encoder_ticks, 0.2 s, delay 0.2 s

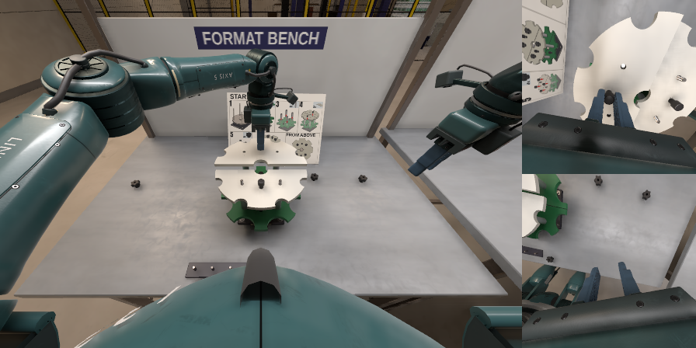R joints 106 78 -83 119 -77 101 19, 372 -331 307, 12 6 -99, 42 -91 0, 34. L joints 102 2 -103 55 -73 87 -39, 558 1 230, 0 0 -100, -100 0 0, 17. Torso joints 414. Base. Head 0 45. Camera 111 0 544, 71 0 -71, 0 -100 0
3259,2933,1102,3407,1166,3195,2264,34,3205,2071,881,2670,1213,3042,1603,17,414,0,0,2048,2048,2559

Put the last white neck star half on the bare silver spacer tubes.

3259,2933,1102,3408,1166,3195,2264,34,3196,2073,876,2676,1208,3032,1607,0,414,0,0,2048,2048,2558
